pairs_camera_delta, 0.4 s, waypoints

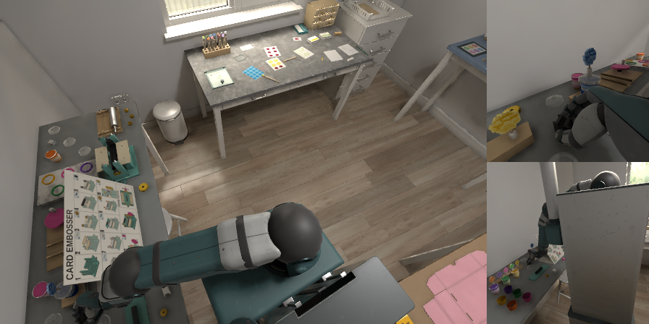R -573 558 809, -40 88 27, -84 -46 28, 22, tips 15 28 124, 24 65 125, 6 65 125. Base. Head -28 58. Camera 1865, 0 -53 -85

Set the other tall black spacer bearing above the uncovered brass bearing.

position x=-2 y=+0 z=-3 rotation rx=+18.1 ry=-0.1 rz=-15.8 thumb thumb_x=+0 thumb_y=+0 thumb_z=+0 middle middle_x=+0 middle_y=+0 middle_z=+0 | base forward=+0 left=+0 turn_left=+0.0
